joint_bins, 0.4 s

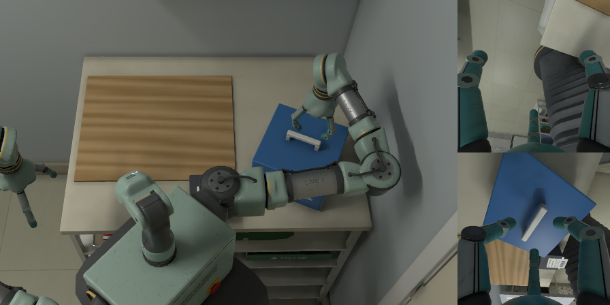R joints 87 137 -71 114 -128 131 3, 34 -616 1074, 1 0 -100, -30 95 0, 66, tips 0 -39 147, 36 21 147, -36 22 147. L joints 105 22 -90 104 -112 113 -45, 449 56 1086, 0 0 -100, 0 -100 0, 142, tips 0 82 147, 71 -41 147, -71 -41 147. Torso joints 390. Base. Camera -339 267 2362, 32 -43 -84, -76 -65 4

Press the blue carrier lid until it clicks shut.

100 134 149 100 141 131 100 116 128 129 128 127 127 128 131 126 128 128 128 128 128 128 128 128 255 128 128 128 128 128 128 128 128 128 128 128 128 128
